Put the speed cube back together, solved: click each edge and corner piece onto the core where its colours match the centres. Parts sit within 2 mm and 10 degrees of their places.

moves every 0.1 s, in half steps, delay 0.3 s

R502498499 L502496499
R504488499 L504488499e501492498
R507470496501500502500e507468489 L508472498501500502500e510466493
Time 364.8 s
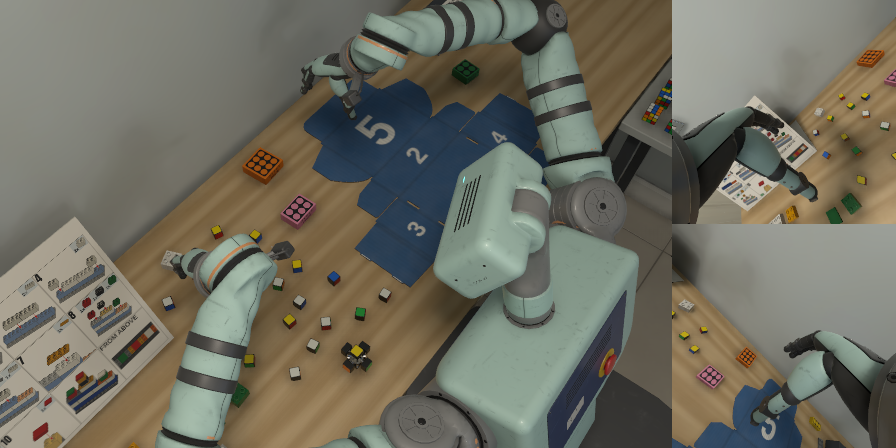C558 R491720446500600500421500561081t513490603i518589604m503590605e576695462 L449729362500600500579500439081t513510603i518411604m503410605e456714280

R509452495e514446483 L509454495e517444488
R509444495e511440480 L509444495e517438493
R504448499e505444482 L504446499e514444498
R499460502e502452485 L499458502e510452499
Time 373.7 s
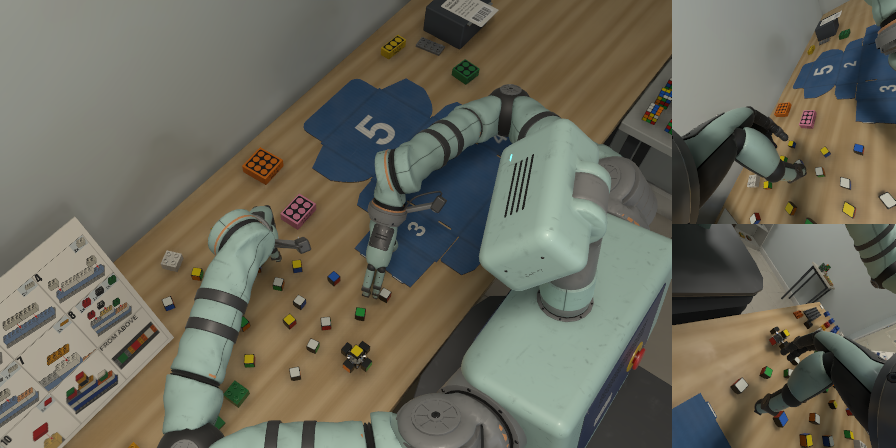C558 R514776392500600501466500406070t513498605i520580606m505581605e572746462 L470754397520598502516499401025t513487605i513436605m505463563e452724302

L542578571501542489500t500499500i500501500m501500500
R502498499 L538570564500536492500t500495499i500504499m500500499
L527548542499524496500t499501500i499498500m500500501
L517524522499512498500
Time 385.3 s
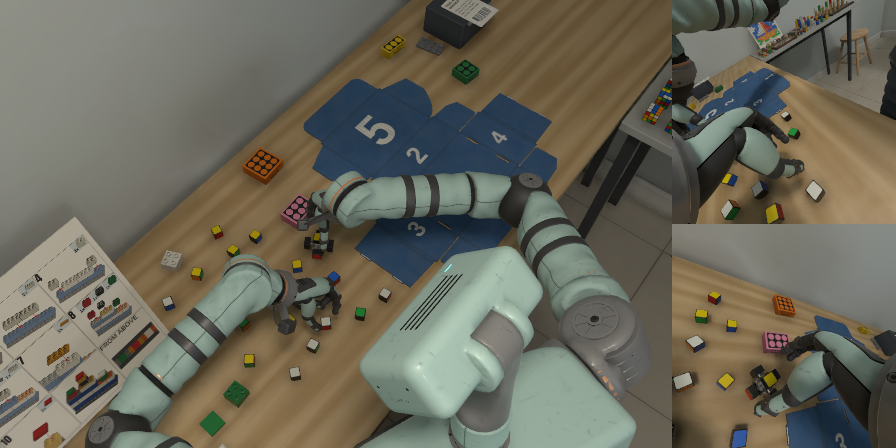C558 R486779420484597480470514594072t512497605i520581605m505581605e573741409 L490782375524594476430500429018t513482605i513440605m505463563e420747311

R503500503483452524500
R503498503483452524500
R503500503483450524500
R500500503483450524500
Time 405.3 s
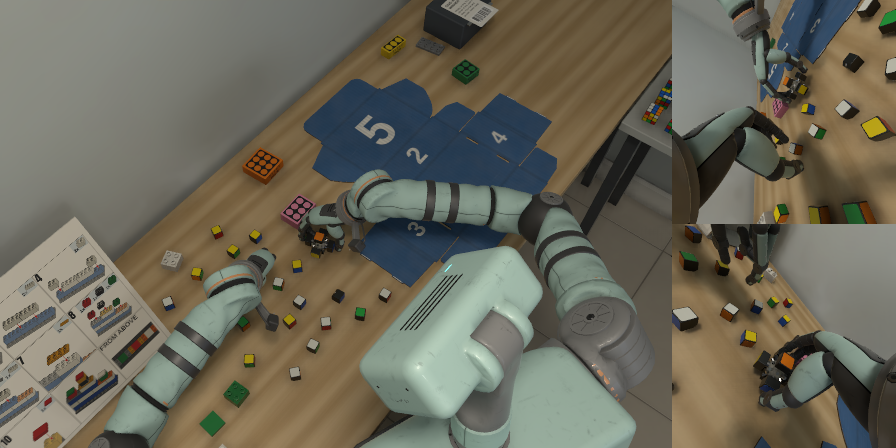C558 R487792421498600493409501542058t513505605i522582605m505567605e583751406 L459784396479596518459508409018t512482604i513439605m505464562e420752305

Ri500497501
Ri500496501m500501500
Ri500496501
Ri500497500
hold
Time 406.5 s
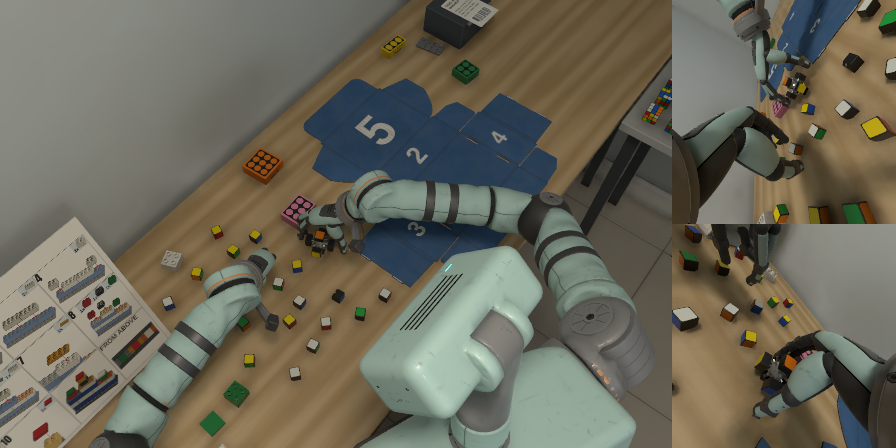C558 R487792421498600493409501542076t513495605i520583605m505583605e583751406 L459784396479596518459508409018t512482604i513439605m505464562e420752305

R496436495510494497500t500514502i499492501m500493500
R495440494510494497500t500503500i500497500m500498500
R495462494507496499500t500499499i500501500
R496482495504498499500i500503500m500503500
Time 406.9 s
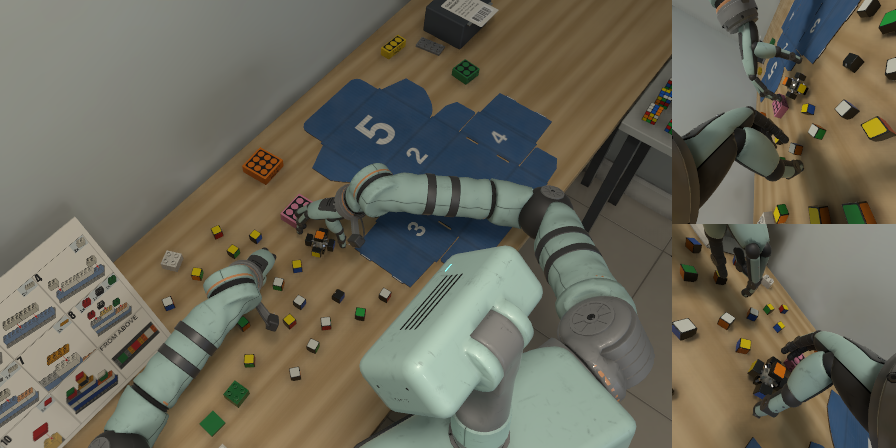C558 R487785420499600495409501541073t513497605i520582605m505582605e583748407 L459784396479596518459508409018t512482604i513439605m505464562e420752305

Ri500502500
Rt500498500
hold
hold
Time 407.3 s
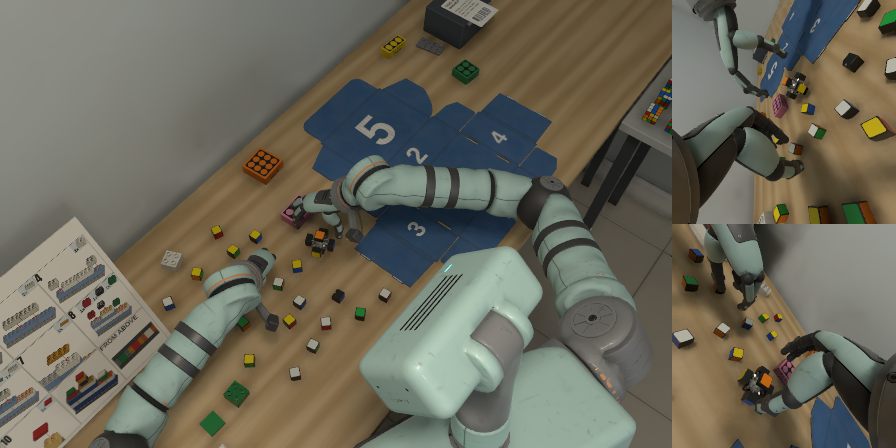C558 R486778420500600500408500539070t513499604i520581605m505581605e581743409 L459784396479596518459508409018t512482604i513439605m505464562e420752305

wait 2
R502510499500492500500
R502524499500486500500
R502536499500484500500
R503540500500484500500
R503536500
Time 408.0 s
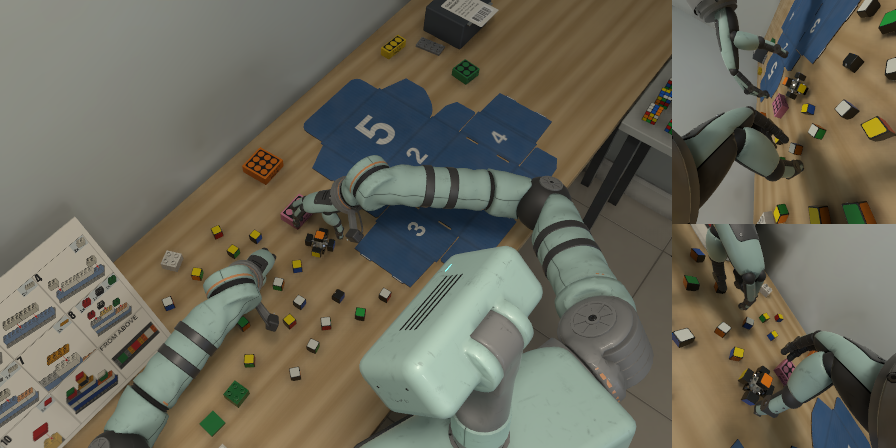C558 R486779420500600500407500536072t513497604i520581605m505581605e581744409 L459784396479596518459508409018t512482604i513439605m505464562e420752305

R502530499t500503500i500498500m500497500
R502520496t500508500i500492500m500492500
R500512497t500512500i500489500m500488500
R502506499t500512500i500489500m500488500
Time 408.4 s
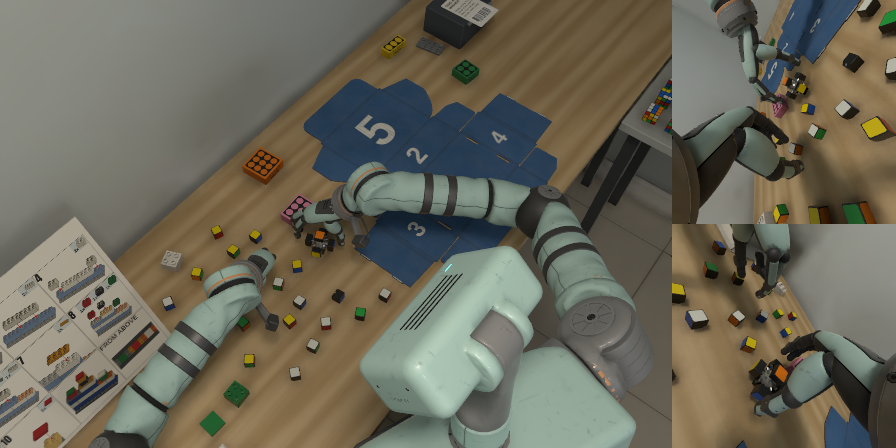C558 R486788420500600500404500527072t513497604i520581605m505581605e582748407 L459784396479596518459508409018t512482604i513439605m505464562e420752305

Rt500511500i500489500m500489500
R502498499t501515499i500495500m500494499
Rt502533494i499487499m500487497
R502492499t504547485i498480497m500480494
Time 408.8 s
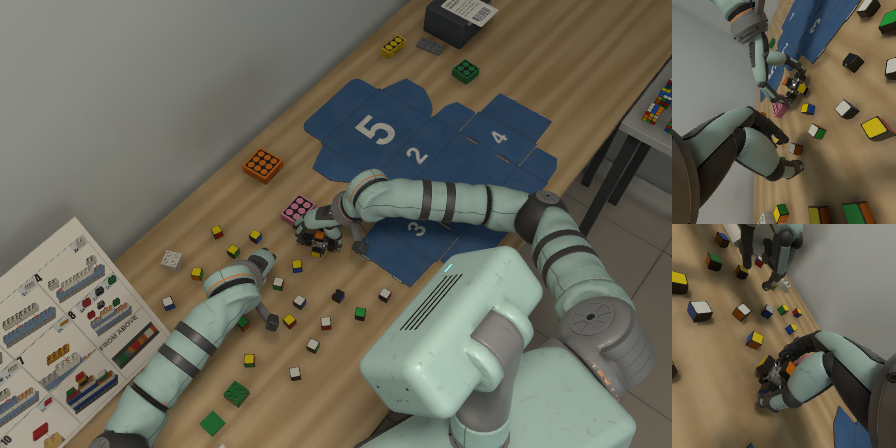C558 R486792420500600500404500527054t513506605i520572606m505572605e582750406 L459784396479596518459508409018t512482604i513439605m505464562e420752305

R502482499t504545486
R502464499t504546483i498476495m499476492
R500450497m499476493
R500452497
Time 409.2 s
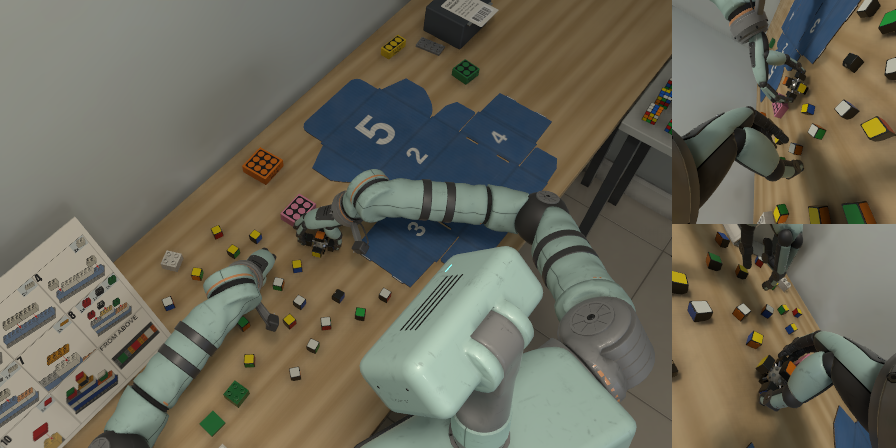C558 R486791420500600500404500527051t513508605i520571606m505571605e582750407 L459784396479596518459508409018t512482604i513439605m505464562e420752305

R502462499
R502480499
hold
Rt504544485m500477493
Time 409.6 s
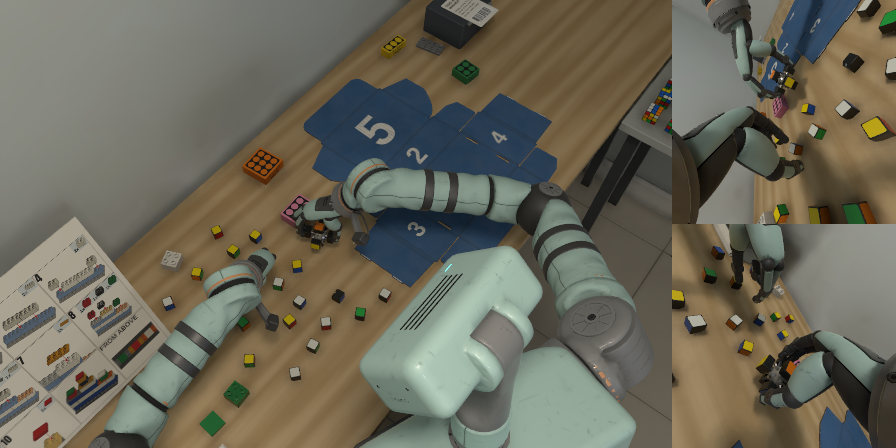C558 R486783420500600500404500527050t513508605i520571606m505571605e582746408 L459784396479596518459508409018t512482604i513439605m505464562e420752305

Rt504543485i499477495
R503494495500498500500t503542486i499478496m500478493 L504496499499500498500
R517490483500488500500t503541487i498479496m499479494 L520498499494504492500
R536484468500478500500t503540488i498480497m499480494 L537498501489508483500
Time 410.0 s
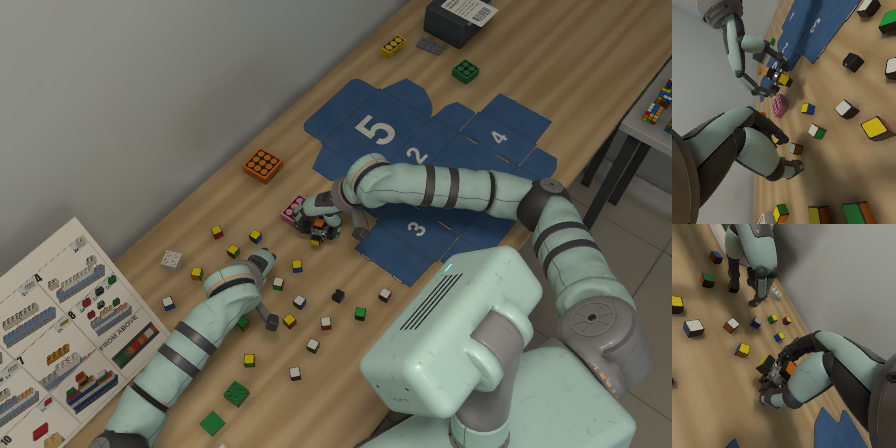C558 R486781420500600500404500527050t513508605i520571606m505571605e582744409 L459784396479596518459508409018t512482604i513439605m505464562e420752305

R558476450498468501500t503539489i498481497m499480495 L559498503482510471500
R572470436498458501500t503538489 L578498504475512463500
R578468431500452500500m499481495 L583500504471514462500
R578468428499450498500 L582500506471514462500
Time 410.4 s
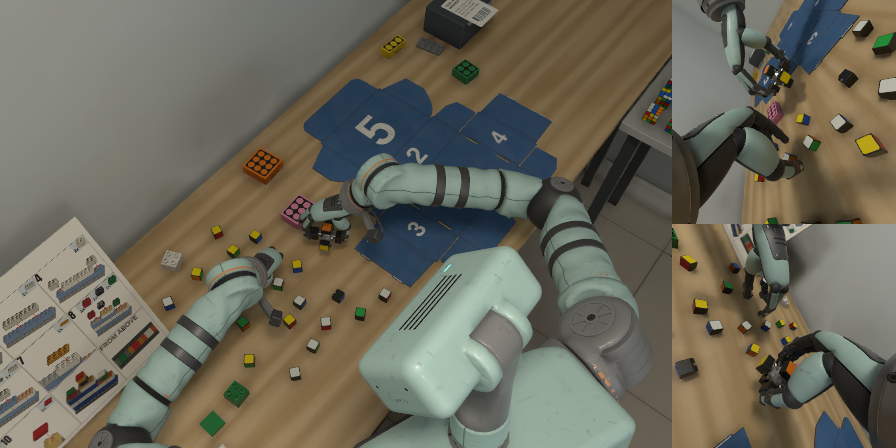C558 R491779415500600500401500515050t513508605i520571605m506571605e586744409 L465785396489599512456506410018t512482604i513439605m505464562e420751307

R578468428499452498500t503539489m499480495 L575500503475512466500
R578468428499452498500t504543486i498478496m500478494 L564500502479510471500
R577468427499452498500t504544485i498477496m500477493 L544498500488506482500
R574470429499452498500 L524498498494502492500
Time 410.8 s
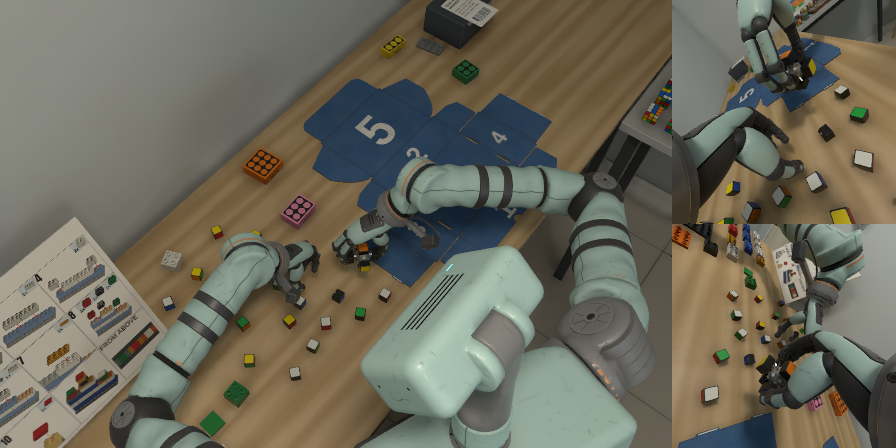C558 R508772400499600501402500480050t513508605i520571605m505571605e601740409 L483785397518598490448501415018t512482604i513439605m505464562e426751317

R561476442497460500500 L512498498
R544480459497472500500e521492491 L504498499
R522488477497486497500t503542486i499478496m499478493e507500496
hold
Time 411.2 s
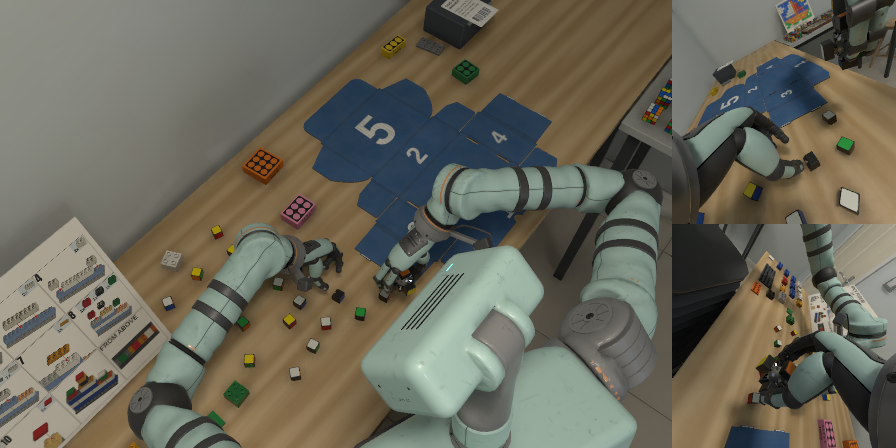C558 R525766386499600501415500447050t513508605i520571605m506571605e614734406 L492786397528594480445499417018t512482604i513439605m505464562e431753323

Rt503541487i498479496m499479494
hold
Rt504542487
hold
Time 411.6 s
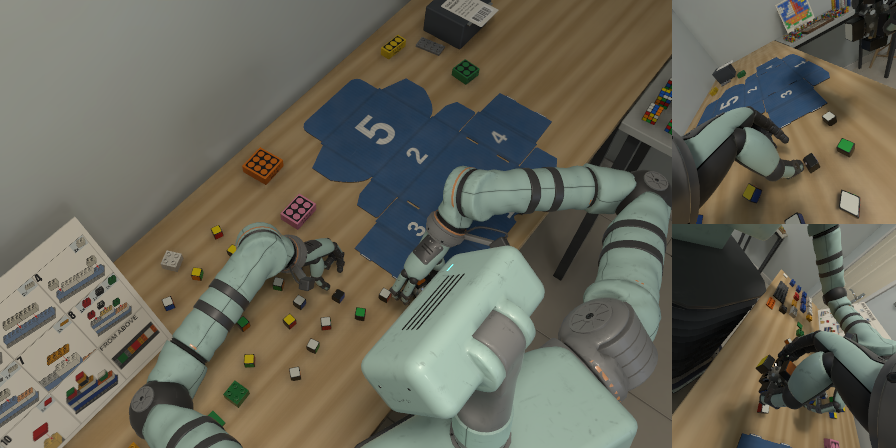C558 R529764382500600500420500440050t513508605i521570605m506571605e617733405 L493786398528594481445499417018t512482604i513439605m505464562e432753323

Rt504543486i499478497m499478494
R497498497
hold
Rt504544485i498477496m500478493
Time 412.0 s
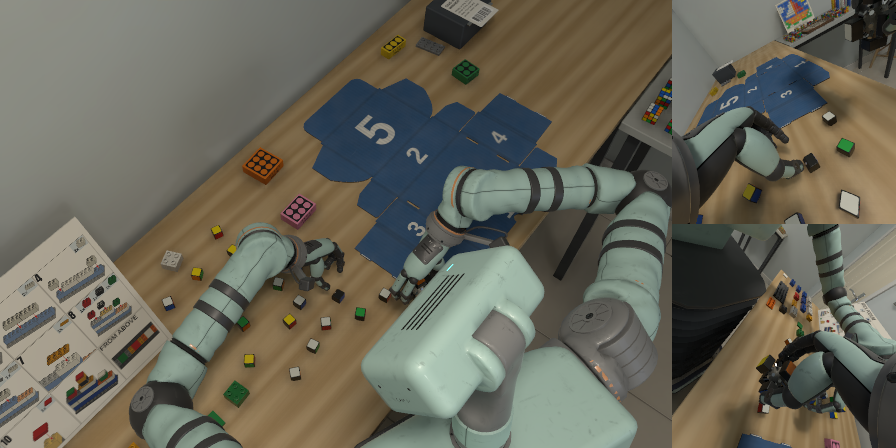C558 R529764382500600500420500440050t513508605i519571605m505571605e617733405 L493786398528594481445499417018t512482604i513439605m505464562e432753323

hold
hold
L504510489
L506524482502500499500
L508532481
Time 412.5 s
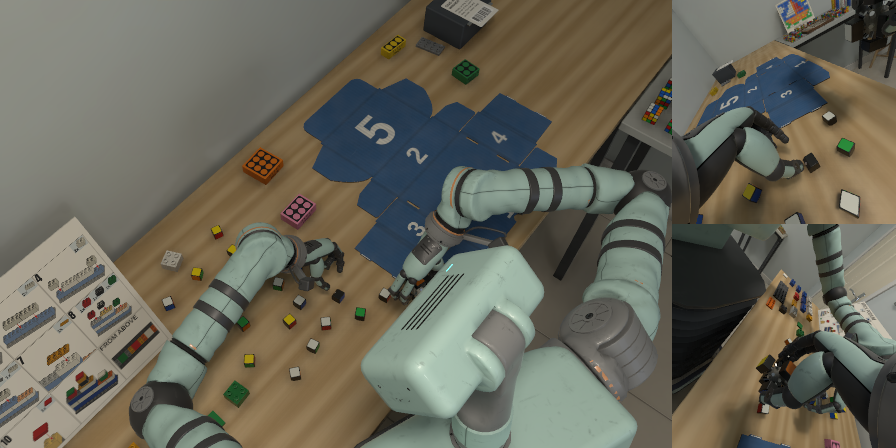C558 R529765382500600499420500440050t513508605i519571606m505571605e617733405 L493786398528594481445499417018t512482604i513439605m505464562e432753323

L507536484t500498500i500502500
L504530489t500496500i500504500
L503522495
L503510497t500496500i500504500
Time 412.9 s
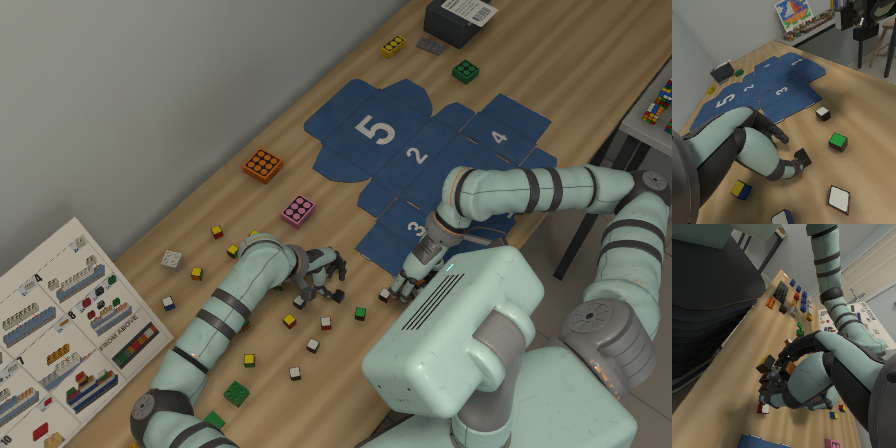C558 R529765382500600499420500440050t514508605i519571606m505571605e617733405 L494791395529594481445500417018t512482604i513439605m505464562e432756321

Rt502544485 L500502497t500497500i500504500
Lt500497500i500504500
L500496497t500497500i500504500
L502486496t500497500i500504500
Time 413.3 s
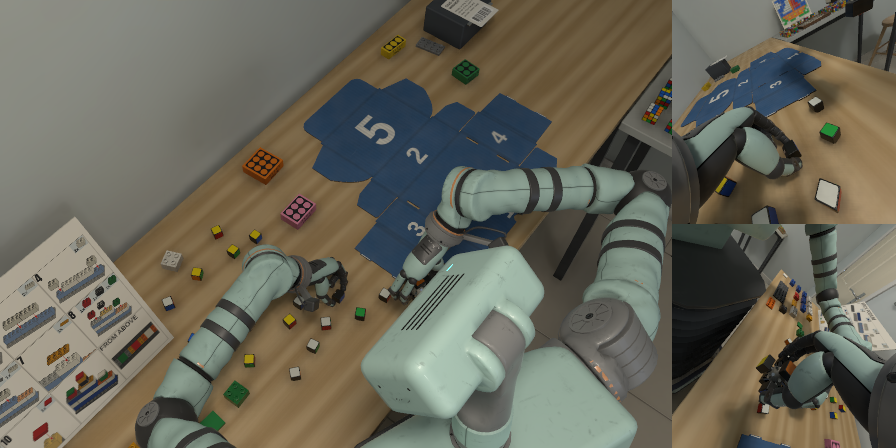C558 R529765382500600499420500440050t514508605i519571606m505571605e617733405 L495796394529594481445500417012t513478604i513443605m505464562e433759319

L501476492500502500500t500499500i500503500
L507460477500508500500t500498499
L515448455500516500500t500493498i501507498m500500498
L523460427500528500500t501490497i502510496m500500497
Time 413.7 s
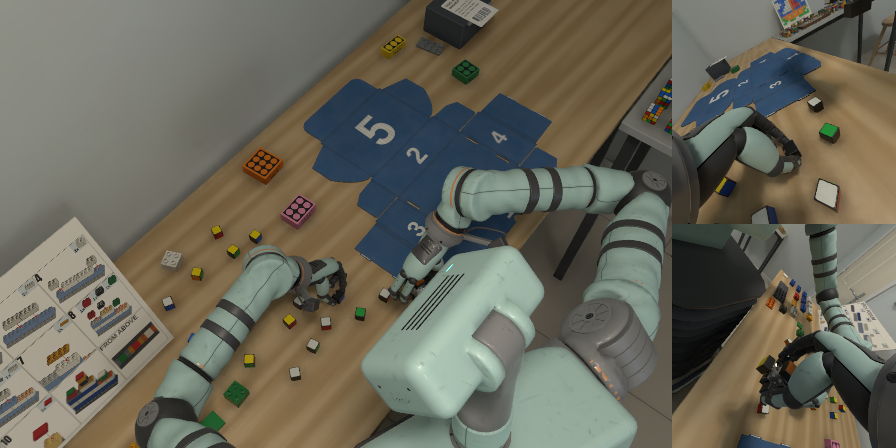C558 R529765382500600499420500440050t512508605i519571606m505571605e617733405 L495796394529594481445500417008t513476604i513447605m505464562e433759319

L529484406500536500500
L529514412499534498500t501489497i501510497m500500497
L524534431499528498500
L513538459497518500500m500500497
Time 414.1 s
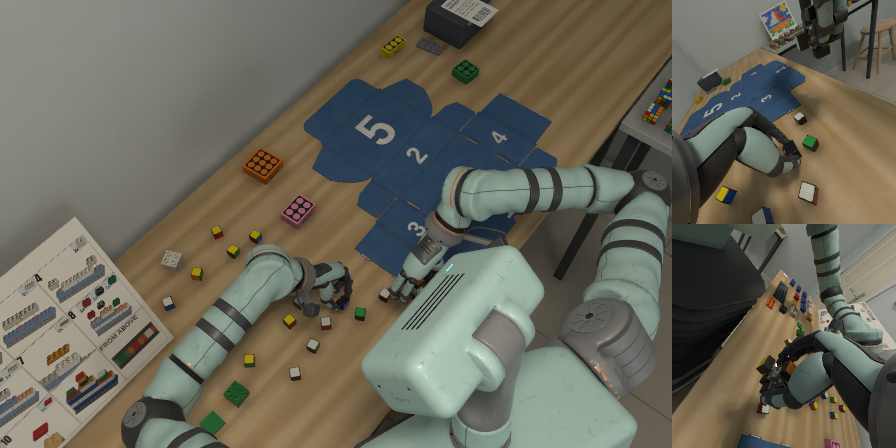C558 R529765382500600499420500440050t512508605i519571606m505571605e617733405 L498787384526594478435500424006t513475604i513448605m505464560e429755317

L505534483t501492498i501507498
L502520493500502500500t500497499i500502499m500500501
L502508496t500501500i500499500
Lt500502500i500499500
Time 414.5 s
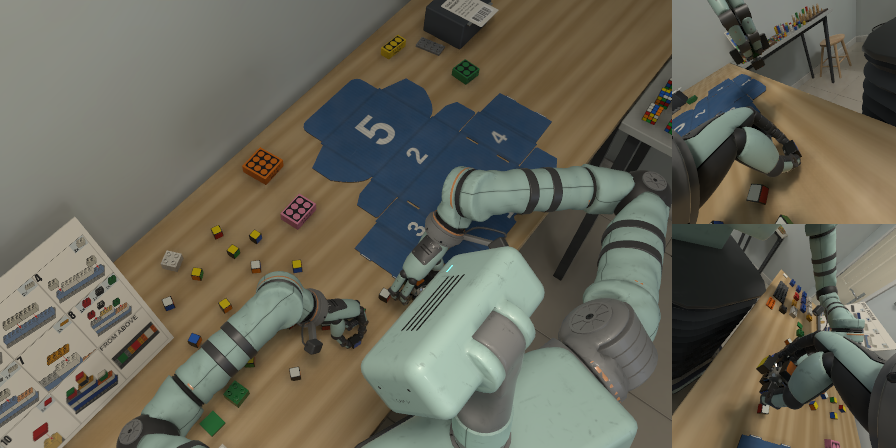C558 R529765382500600499420500440050t512508605i519571606m505571605e617733405 L503793369521594473421500439006t513475604i513448605m505464557e428759312

R497498497 L500494500t500502500i500499500
R481508487495498497500 L498476501t500502500i500498500
R460520476491498492500 L493460504500498500500t500505500i500494500m500500501e494486508
R435534465488500489500 L473456514497490497500m500500502
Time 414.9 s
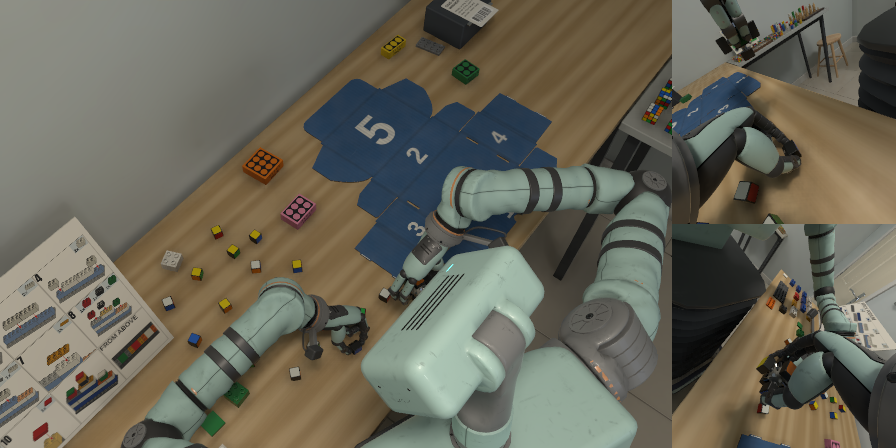C558 R529765382500600500420500440050t512508605i519571606m505571605e617733405 L503797369521594473420500440008t513476604i513447605m505464558e429761311

R419544455487500490500 L450458528495478494500i500495500
R411548448495498497500 L423468542492464491500m500500502
R413548444505498503500 L404480553490456488500m500500502
R421546448512500508500 L393486556490452485500m500500502
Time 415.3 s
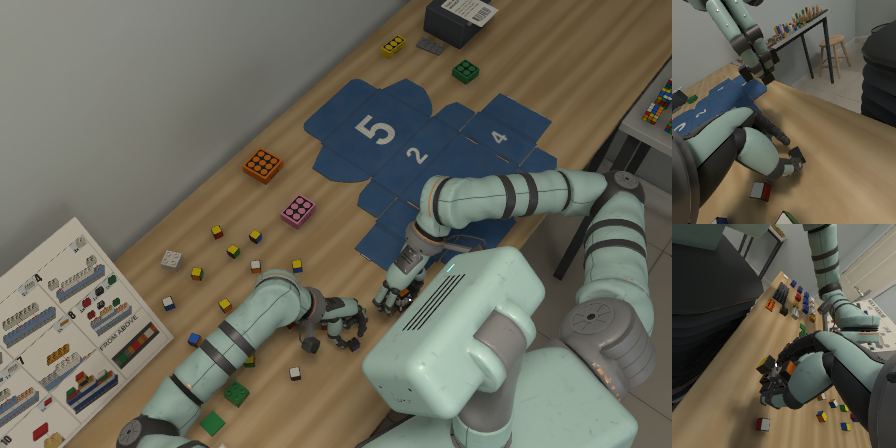C558 R520770377506600493421500439050t512508605i519571606m505571605e605738408 L500790371522594473422500437015t512480604i513442605m505464559e427758312

R432538455514500511500t505543485 L396486553493452485500
R455524467512500511500e456536481 L417488544496460488500
R478512482 L443492531498470491500
R491504492503500503500 L474496516499484496500
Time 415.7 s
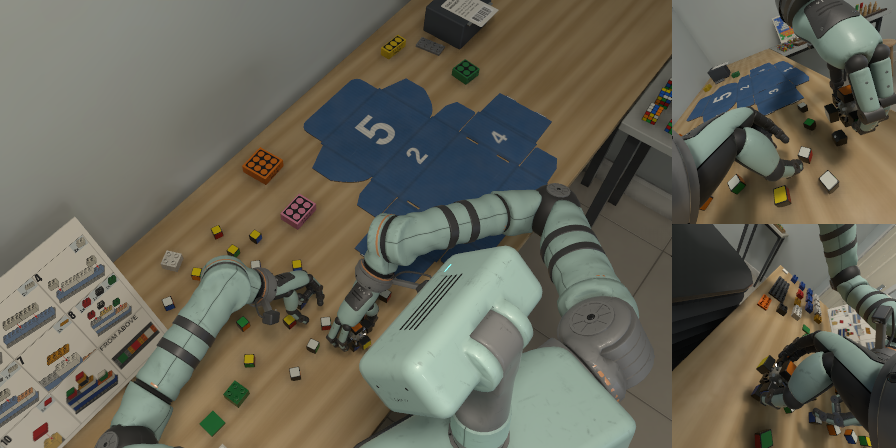C558 R501781366506600494422501438050t512508605i519571606m505571605e584748407 L481785382539589476446501416017t512481604i513440605m505464561e421753307

R497500497 L493496504
hold
R502498499
hold
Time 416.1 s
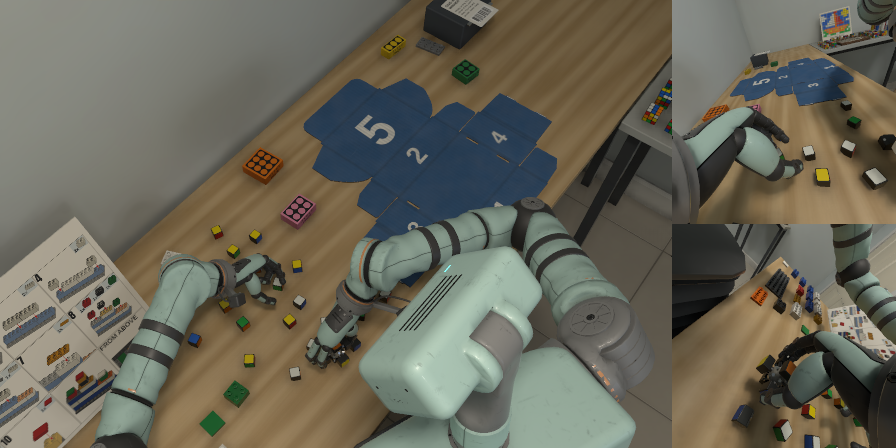C558 R494785361502600500422501438050t513508605i519571606m505571605e577753405 L467783389551585483466502406017t512482604i513440605m505464562e420752304

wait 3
L504498499
R503496500
L503498500
hold
hold
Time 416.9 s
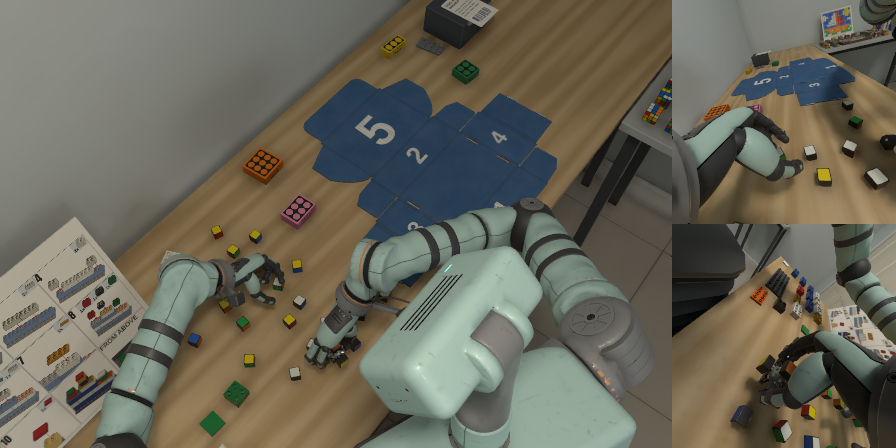C558 R494785361501600500422501438050t513508605i519571606m505571605e577753405 L467783390550585484466502406017t512482604i513440605m505464562e420752304

R508492516500512500500
R515484537500528500500 L505496496501500502500
R523474556501542502500 L523496487503508510500
R528470573501552502500 L544498477507518518500
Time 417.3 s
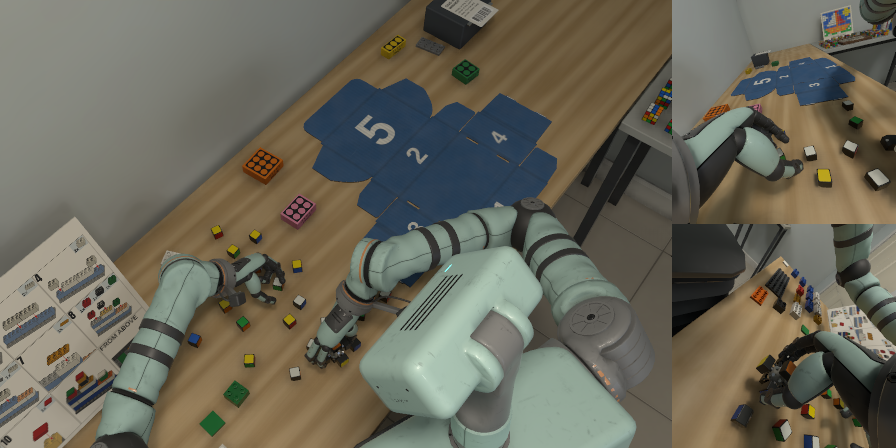C558 R494785362501600500422501438050t513508605i519571606m505571605e577753405 L467784390550585484466502406017t512482604i513440605m505464562e420752304

R530472578500556500500 L566498464511526527500
R530476581500556500500 L586500453517534533500
R530480581500556500500e550484501 L592500448521538535500
R529482580501556502500e543488499 L591500447522538534500
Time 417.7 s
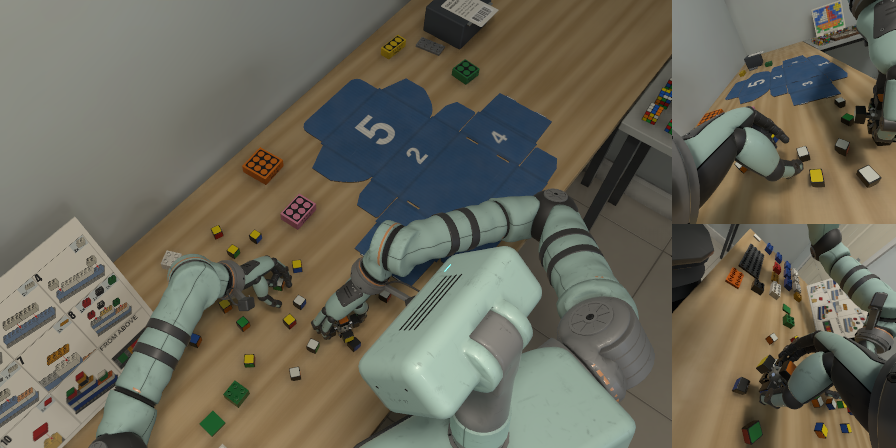C558 R498781374501600500407500464050t513508605i519571606m505571605e587749407 L472784387543589483460502408017t512482604i513440605m505464562e420752305

R528488578501556502500e536486497 L586500451522536531500e521512529
R529492580502558499500e529486497 L577500455520530525500
R529496580502558499500t503544485 L555500466514520514500
R526502577502554499500 L529500479506510508500
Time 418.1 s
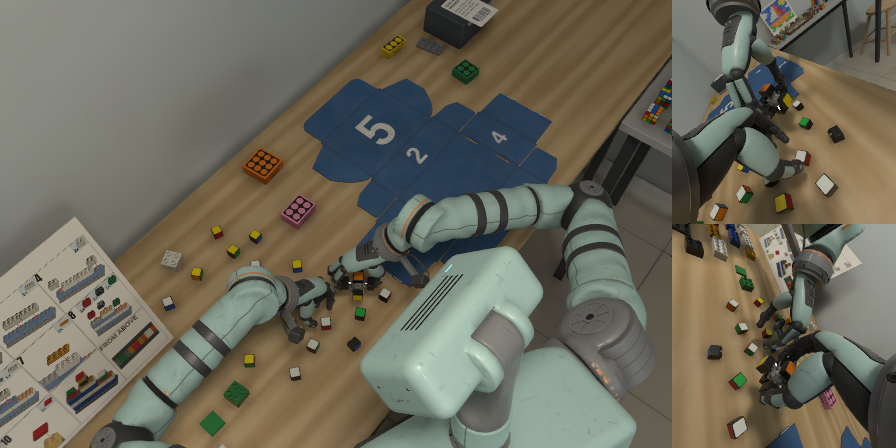C558 R505777392500600499400500507050t513508605i519571606m505571605e599744408 L490785377514598490436501423017t512482604i513439605m505464562e421751309

R521502563502544499500 L514498489503504503500
R514500543503532500500 L506498495
R508498519503518500500
R503498503
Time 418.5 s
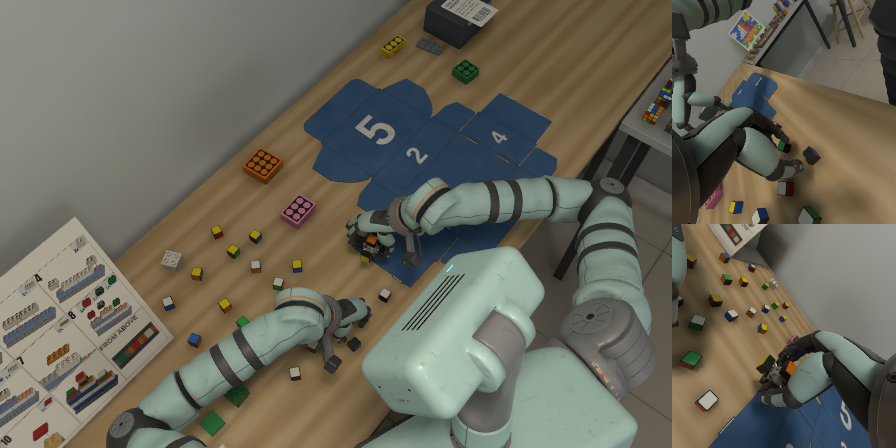C558 R511776410500600499412500548050t513508605i519571606m505571605e605741407 L502785370500600500425500434017t512482604i513439605m505464562e425754314

hold
hold
R500496497
hold
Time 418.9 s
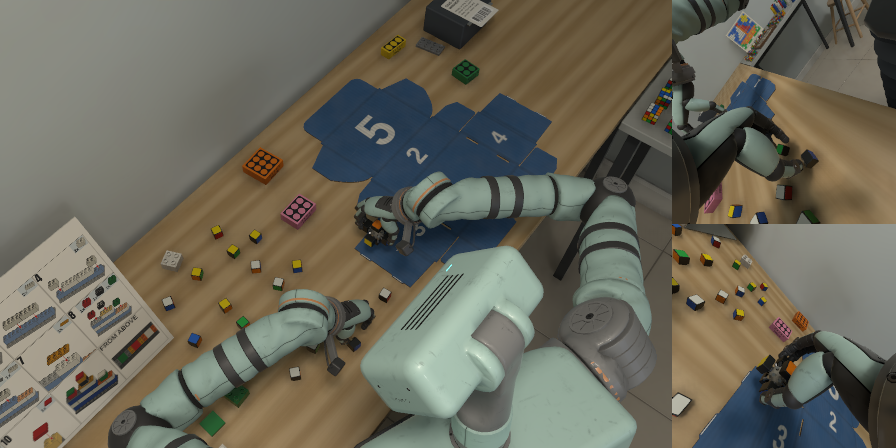C558 R513777417500600500421499561050t513508605i519571606m505571605e606741407 L503785370500600500424500434017t512482604i513439605m505464562e426754314

hold
R499496496
L499498496
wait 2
L500496500
L500504500
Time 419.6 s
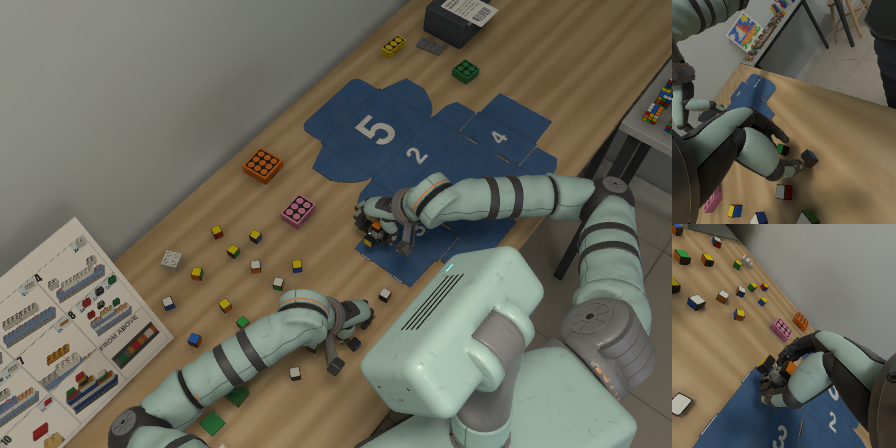C558 R513777416500600500421499561050t513508605i519571606m505571605e605741407 L503785370500600500425500434017t512482604i513439605m505464562e425754314

L500518497500498500500
L499530496
L499538496500498500500
L500536497t500496500i500505500
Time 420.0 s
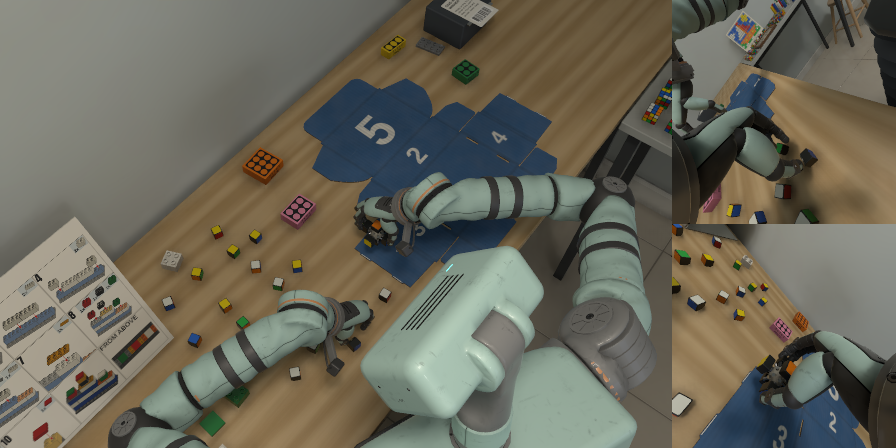C558 R513777416500600500421499561050t513508605i519571606m505571605e605741407 L503787370500600500425500434017t512482604i513439605m505464562e425754314

L500526497500498500500
L502514499i500505500
Lt500497501i500505500
L499498498t500497501i500505500
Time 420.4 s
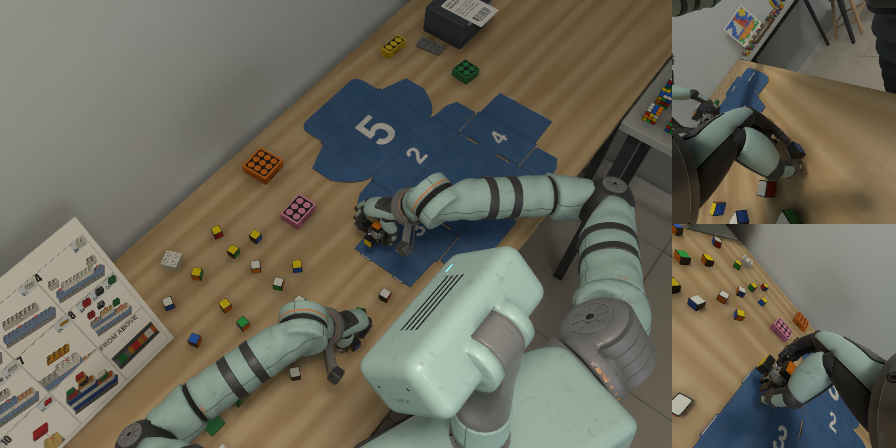C558 R513777416500600500421499561050t513508605i519571606m505571605e605741407 L502795369500600500426500433015t512480604i513442605m505464562e427759311

Lt500496500i500505500
L500492500t500495500i500505500
L500484500t500497499i500503499
L496468511500498500500t501493498i501507498m500500499
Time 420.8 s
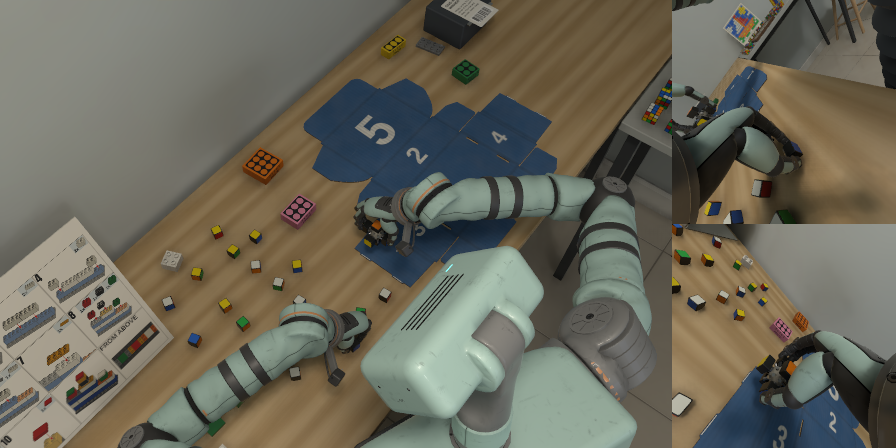C558 R513777416500600500421499561050t513508605i519571606m505571605e605741407 L502796370500600500426500433009t513477605i513447606m505464562e427761310

L490452529500494500500t501489497i502511496m500500497
L483454555500488500500t501488496
L475472583500482500500t501488497i502512496m500500497
L472498590502482499500m500500497e524500532
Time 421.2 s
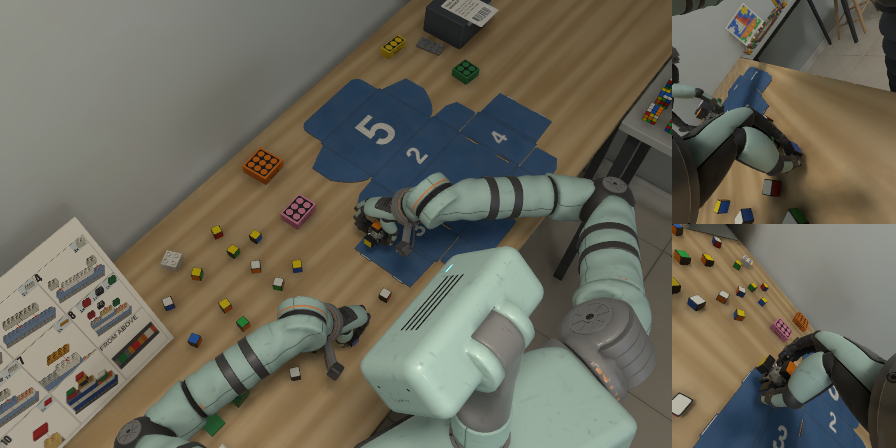C558 R513777416500600500421499561050t513508605i519571606m505571605e605741407 L501792372500600500427500432007t513475605i513448606m505464562e427758312

L477526573503484500500e528518521
L484538547501488502500m500500497e523522509
L492536522
L498526504t501494498i501506498m500500499
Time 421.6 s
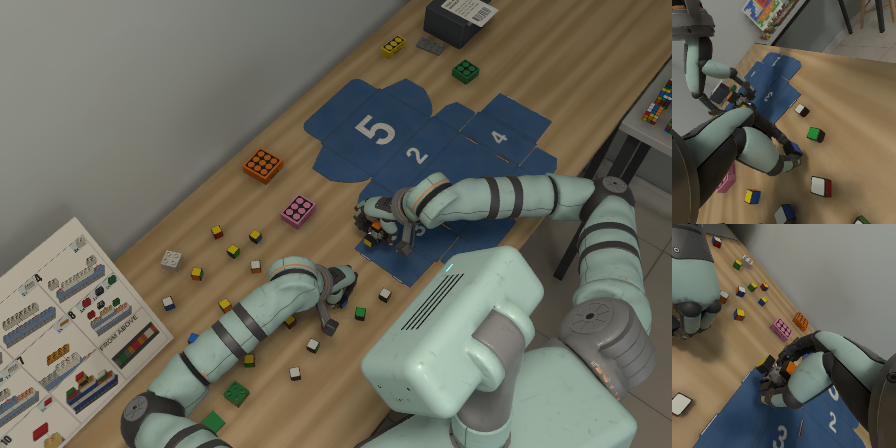C558 R513777416500600500421500561050t513508605i519571606m505571605e605741407 L496789389500600499436500423006t513475605i513449605m506463558e429754319

L500514497t500500499i500501500m500500501
Rt502543486i499477496 L500504497t500501500i500499500m500500502
Lt500501500i500498500
L500488497t500502500i500498500
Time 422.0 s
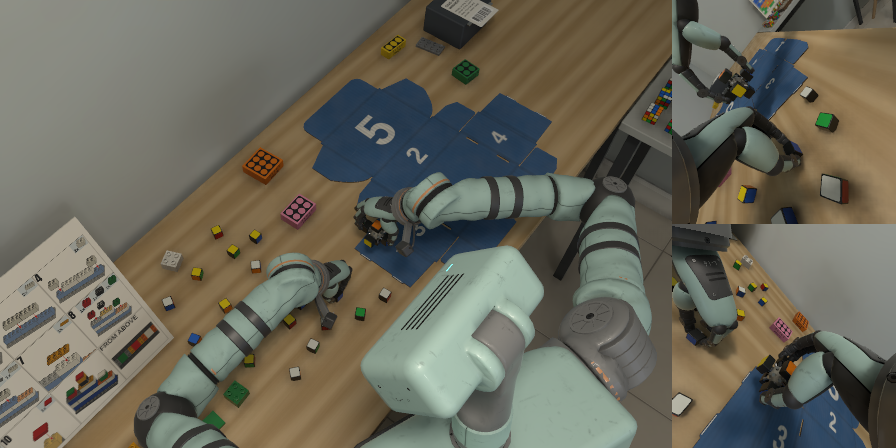C558 R513777416500600500421499561050t513508605i519571606m505571605e606741407 L494796394500600499439499421007t513475605i513449605m506463556e433757321

L500470497t500502500i500497500
R488496492503500503500 L493458495499496496500t500506500i500493500m500500502
R468494480505500509500 L481452490495492491500t500504500m500501503
R444498463506500511500t504542487i499478496m500478494 L464460481489484480500
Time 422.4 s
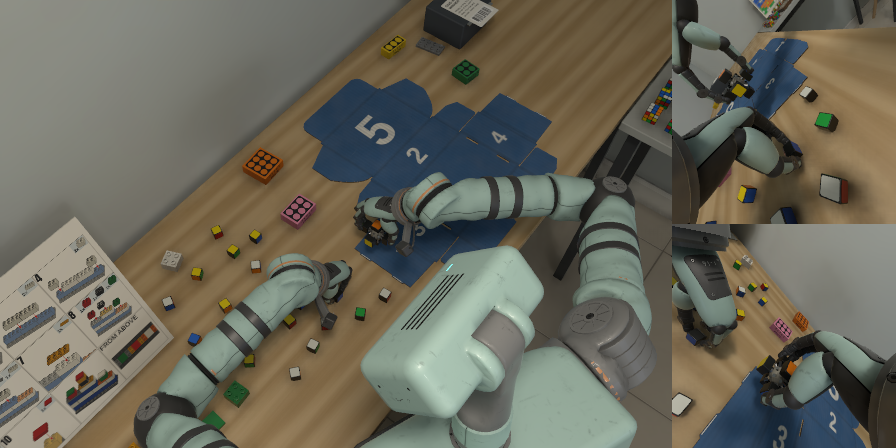C558 R513777416500600500421499561050t511509604i520571606m505571605e605741407 L494795394500600500439500421010t513477604i513446606m506463558e433758320

R420510449506500508500 L446474472483474470500m500500503
R409522445501498502500 L433486465481468464500
R414534449494498492500t505541487i498479496 L430492462484466461500
R437532461492500491500 L438494465487470465500
